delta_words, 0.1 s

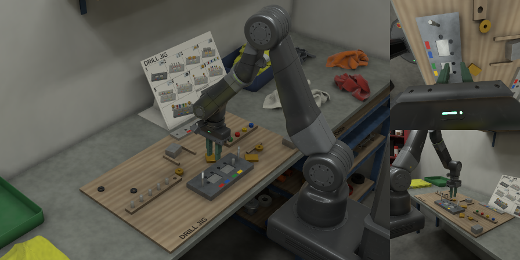R 65 1061 1459, 1 100 0, -73 0 68, 26. Base. Camera 1163, 0 55 84, 100 0 0

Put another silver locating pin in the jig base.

R left 50 up 3 near 21 tipaway 0 open 1 B500500500
